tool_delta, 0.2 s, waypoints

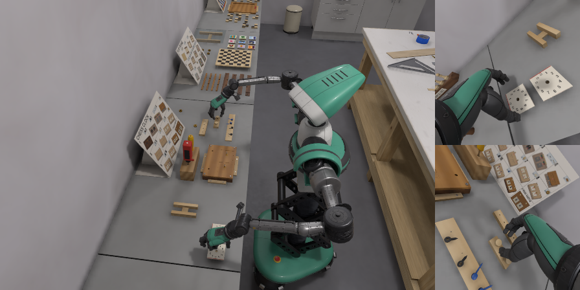R 6 1202 1558, 0 100 1, -92 0 -38, 34, tips 15 23 125, 24 71 126, 6 71 125, -10 40 66, -21 39 60. L 1 1211 696, 0 100 0, 99 0 -13, 84, tips 15 3 125, 24 -96 125, 6 -96 125, -10 -40 66, -21 -39 60. Base. Camera 2155, 0 68 73, 100 -1 0

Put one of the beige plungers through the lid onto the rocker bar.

R499498508500500500501t500500500i500499500m500500500r500500500l500500500 L500500500500500500499t500500500i500500500m500500500r500499499l500500500 B500500500
